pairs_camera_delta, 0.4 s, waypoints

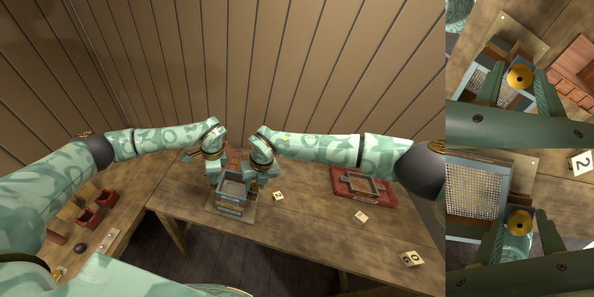R 113 133 590, 0 71 71, 99 -10 9, 40. L -33 103 622, 1 71 71, -11 -70 70, 38. Base. Camera 1535, 0 -71 -71

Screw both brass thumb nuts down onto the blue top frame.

R: position x=+0 y=-1 z=+0 rotation rx=-0.1 ry=+22.6 rz=+22.6 grip=-17 | L: position x=+0 y=+0 z=+0 rotation rx=+0.1 ry=+22.7 rz=+22.6 grip=-15 | base forward=+0 left=+0 turn_left=+0.0
